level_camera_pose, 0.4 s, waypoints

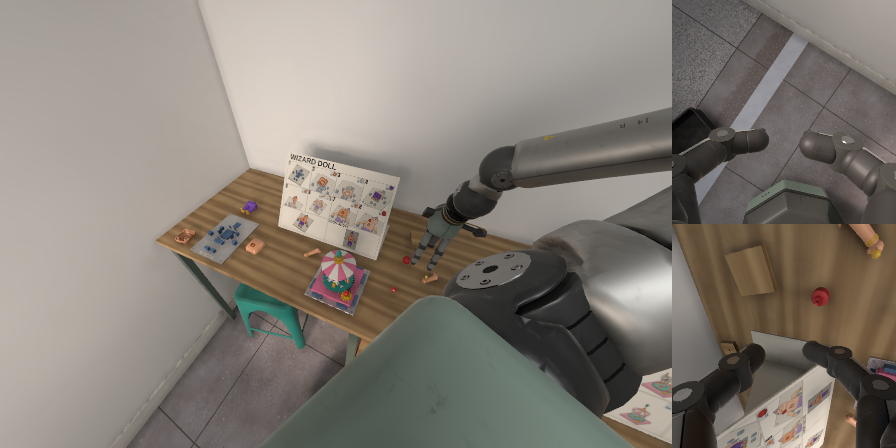R 277 499 446, 0 91 41, -36 39 -85, 27, tips 0 -24 145, 23 102 129, 0 22 146, -23 102 129. L -608 604 -272, -45 89 -2, -5 -1 100, 20, tips 0 20 129, 23 -103 129, 0 -18 130, -23 -103 129. Base. Head -38 46. Camera 677, 0 72 70, 100 0 0
R569625361500591541464539415027t500500500i500500500m500500500r500500500 L348651182455589498495499600020t500500500i500500500m500500500r500500500 B500500500 E500500

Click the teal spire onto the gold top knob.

R572625362500590543466540415027i500501500m500501500 L348651182455589498495499600021t500501500i500500501 E501500
